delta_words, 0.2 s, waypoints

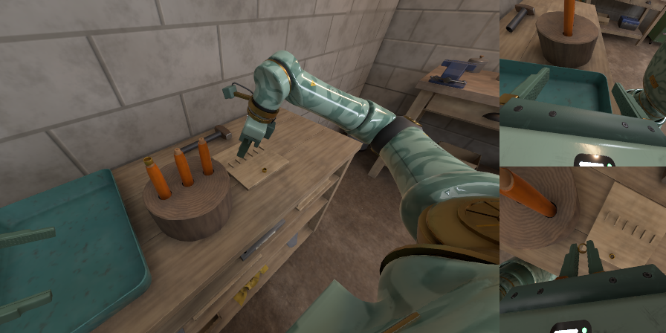R -20 306 394, -35 93 11, 18 -5 98, 15. L -339 316 108, 73 42 53, 58 3 -82, 110. Base. Head -36 43. Camera 464, 0 68 73, 100 0 0

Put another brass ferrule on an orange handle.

R left 21 up 40 near 20 tipnear 3 tipright 1 close 15 L left 1 near 1 B500500500
